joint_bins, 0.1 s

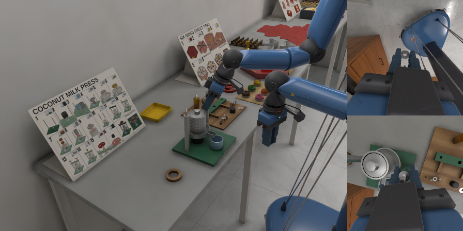R joints -22 7 91 -10 -74 24, 550 -63 147, 44 0 -90, -1 -100 -1, 22. L joints -23 -17 116 0 -99 -19, 310 120 126, 0 0 -100, -66 -75 0, 21. Torso joints 831. Base. Camera 436 1015 788, 19 -82 -54, -98 -19 -6

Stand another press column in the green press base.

128 128 127 128 128 128 101 128 128 128 128 128 128 29 128 128 128 128
